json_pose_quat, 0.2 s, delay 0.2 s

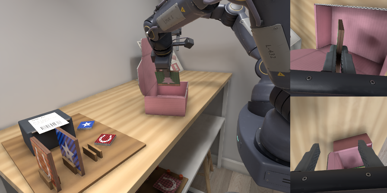R 529 -268 221, -3 20 -98, -100 2 3, 70. L 448 24 154, 9 -62 -78, -10 77 -63, 8. Base. Camera 227 693 303, 42 -85 -33, -91 -42 -6
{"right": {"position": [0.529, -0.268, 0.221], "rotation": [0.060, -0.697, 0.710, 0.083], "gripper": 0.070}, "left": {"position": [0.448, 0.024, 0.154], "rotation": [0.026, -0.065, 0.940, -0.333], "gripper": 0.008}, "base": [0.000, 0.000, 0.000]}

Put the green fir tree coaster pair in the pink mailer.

{"right": {"position": [0.529, -0.269, 0.221]}, "left": {"position": [0.462, -0.050, 0.091], "rotation": [0.029, -0.081, 0.931, -0.356], "gripper": 0.000}}
